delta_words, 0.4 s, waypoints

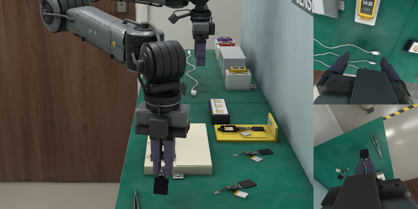R 7 437 830, 0 100 -1, -98 0 21, 12. L 135 412 1535, 0 100 0, -3 0 -100, 94. Base. Camera 521, 0 35 94, 100 1 0

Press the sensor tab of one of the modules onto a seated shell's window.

R right 25 up 24 away 93 ccw 33 close 5 L away 1 B500500500
